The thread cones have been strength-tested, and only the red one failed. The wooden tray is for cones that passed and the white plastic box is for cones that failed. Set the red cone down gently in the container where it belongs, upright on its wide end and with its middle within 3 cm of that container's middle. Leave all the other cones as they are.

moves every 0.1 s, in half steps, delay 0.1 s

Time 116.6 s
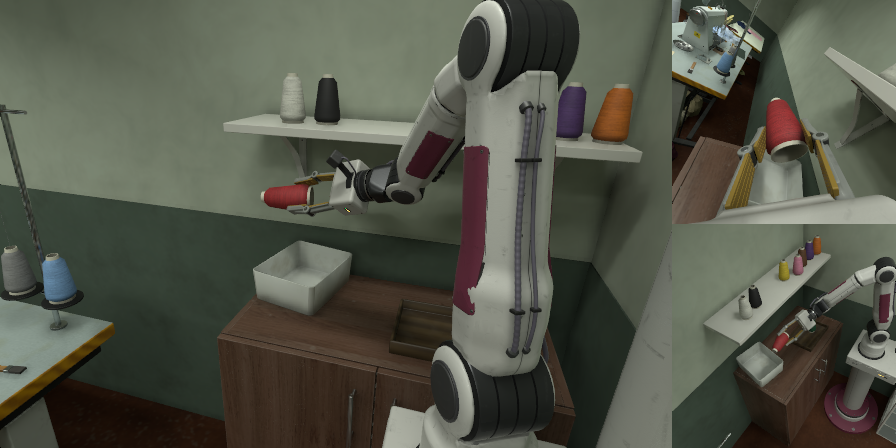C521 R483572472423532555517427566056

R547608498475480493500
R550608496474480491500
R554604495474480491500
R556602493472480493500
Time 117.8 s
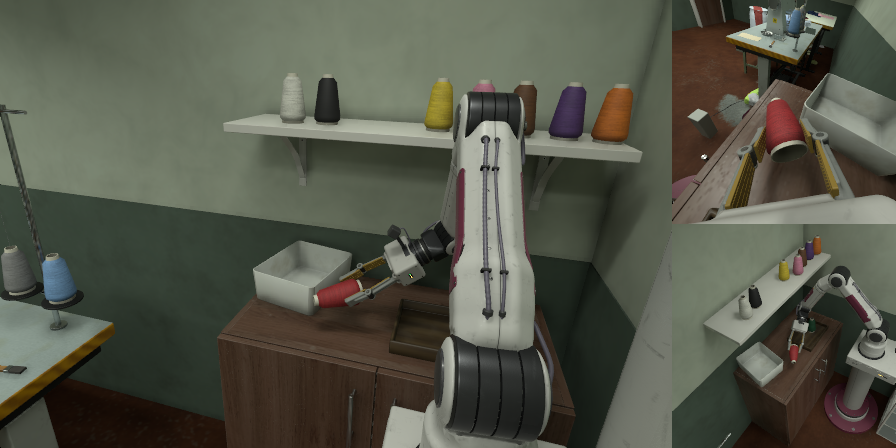C521 R515630468417555499479470593056

R521526497
R511516498496496498500
R507508499
hold
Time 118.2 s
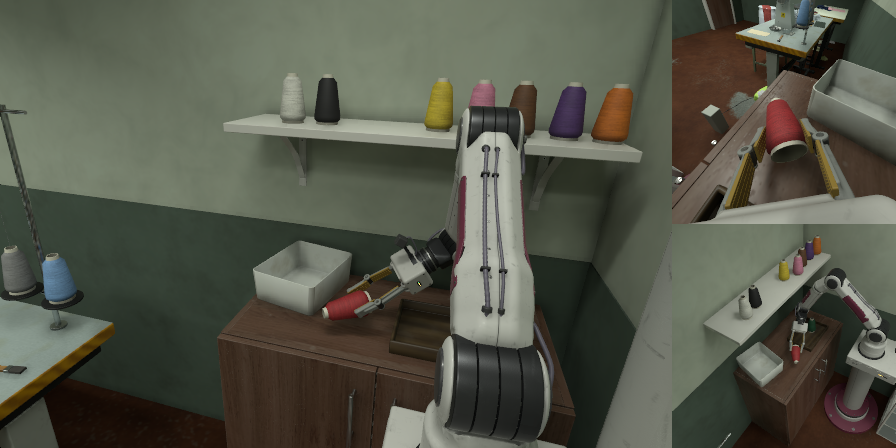C521 R519635468418556494475475594056

hold
R500500500
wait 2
R500508500
R500520500500500497500
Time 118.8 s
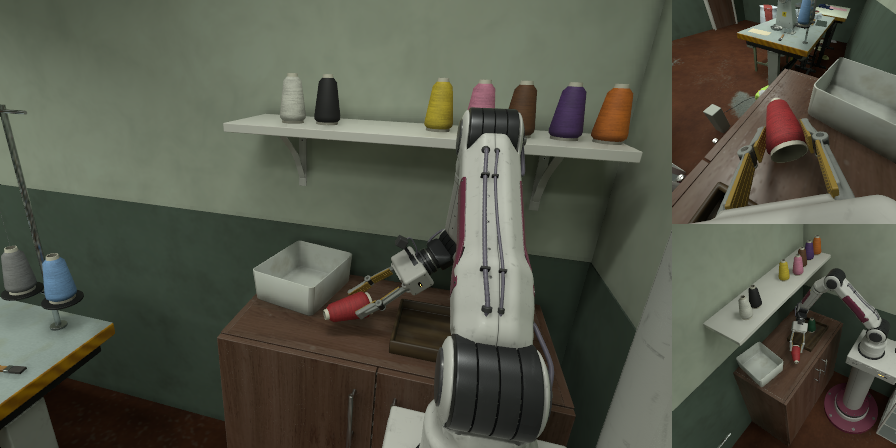C521 R519636468418556493475475594056

R500532500
R500536500502502496500
R500536500
R500530500
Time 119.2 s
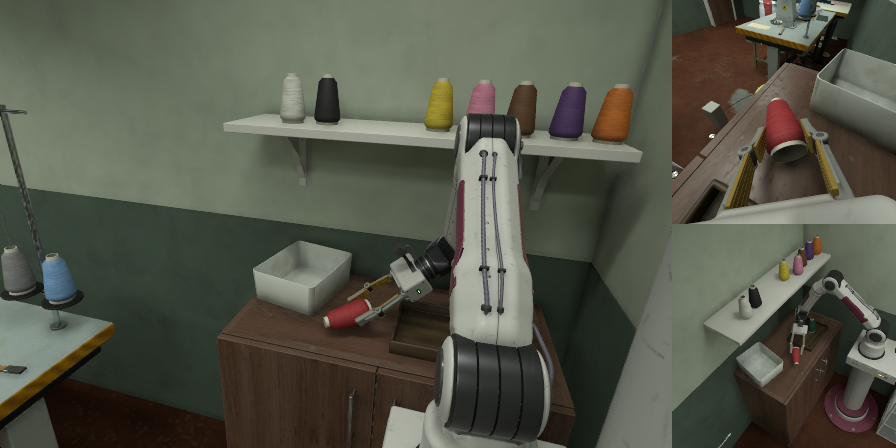C521 R519641467419558494475475594056

R500524500
R500518500
R500510500
R500506500
